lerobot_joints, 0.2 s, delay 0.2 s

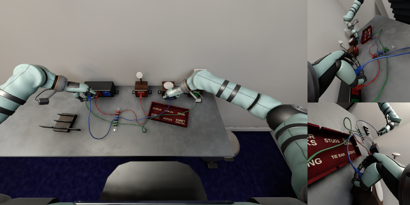R joints 54 46 -56 92 107 -57 -45, 496 -83 27, 21 12 -97, -10 99 10, 2, tips 15 28 91, 16 48 91, 5 38 52. L joints 25 67 -17 102 126 -81 -27, 444 293 101, -1 -11 -99, -32 94 -10, 5, tips 16 -26 90, 17 -49 91, 6 -38 53. Torso joints 243. Base. Head 0 50. Camera 134 1 555, 54 0 -84, 0 -100 0
{"right_j1.pos": 53.6, "right_j2.pos": 46.4, "right_j3.pos": -56.0, "right_j4.pos": 92.0, "right_j5.pos": 107.0, "right_j6.pos": -57.2, "right_j7.pos": -45.1, "right_grip.pos": 3, "right_thumb_x.pos": 15.0, "right_thumb_y.pos": 27.9, "right_thumb_z.pos": 90.7, "right_index_x.pos": 15.5, "right_index_y.pos": 48.0, "right_index_z.pos": 90.8, "right_middle_x.pos": 5.0, "right_middle_y.pos": 37.9, "right_middle_z.pos": 52.4, "left_j1.pos": 25.4, "left_j2.pos": 66.7, "left_j3.pos": -16.7, "left_j4.pos": 102.1, "left_j5.pos": 126.0, "left_j6.pos": -81.2, "left_j7.pos": -27.1, "left_grip.pos": 6, "left_thumb_x.pos": 16.2, "left_thumb_y.pos": -26.0, "left_thumb_z.pos": 90.3, "left_index_x.pos": 16.8, "left_index_y.pos": -49.5, "left_index_z.pos": 90.8, "left_middle_x.pos": 5.6, "left_middle_y.pos": -38.1, "left_middle_z.pos": 52.6, "t1.pos": 242.9, "forward.pos": 0.0, "left.pos": 0.0, "turn_left.pos": 0.0, "pan.pos": -0.1, "tilt.pos": 49.9}

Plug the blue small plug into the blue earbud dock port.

{"right_j1.pos": 53.6, "right_j2.pos": 46.5, "right_j3.pos": -55.9, "right_j4.pos": 92.0, "right_j5.pos": 107.0, "right_j6.pos": -57.2, "right_j7.pos": -45.1, "right_grip.pos": 0, "right_thumb_x.pos": 15.2, "right_thumb_y.pos": 36.7, "right_thumb_z.pos": 86.9, "right_index_x.pos": 17.3, "right_index_y.pos": 38.8, "right_index_z.pos": 85.3, "right_middle_x.pos": 5.0, "right_middle_y.pos": 37.9, "right_middle_z.pos": 52.4, "left_j1.pos": 32.2, "left_j2.pos": 56.6, "left_j3.pos": -23.2, "left_j4.pos": 90.1, "left_j5.pos": 130.2, "left_j6.pos": -90.8, "left_j7.pos": -40.6, "left_grip.pos": 0, "left_thumb_x.pos": 17.6, "left_thumb_y.pos": -35.3, "left_thumb_z.pos": 87.0, "left_index_x.pos": 17.6, "left_index_y.pos": -39.9, "left_index_z.pos": 85.0, "left_middle_x.pos": 5.6, "left_middle_y.pos": -38.1, "left_middle_z.pos": 52.5, "t1.pos": 242.9, "forward.pos": 0.1, "left.pos": -0.1, "turn_left.pos": 0.0, "pan.pos": -0.1, "tilt.pos": 49.9}
